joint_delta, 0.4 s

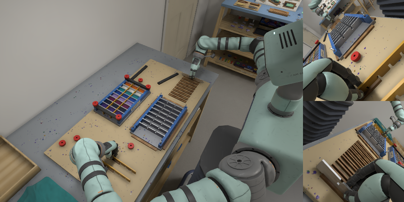R joints 43 85 -47 88 152 -85 -65, 440 -393 37, 0 0 -100, -1 100 0, 0, tips 13 34 104, 20 46 105, 6 46 105. L joints 68 74 -70 86 148 -72 -58, 502 288 37, 0 0 -100, 0 100 0, 0, tips 12 -34 105, 21 -45 106, 5 -46 105. Torso joints 222. Base. Camera 196 530 784, 34 -59 -73, -84 -54 5

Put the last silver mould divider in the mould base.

R532534514540526474558501t501509496i499496498m499496498 Lt502484493i498508497m500505497 B500500500
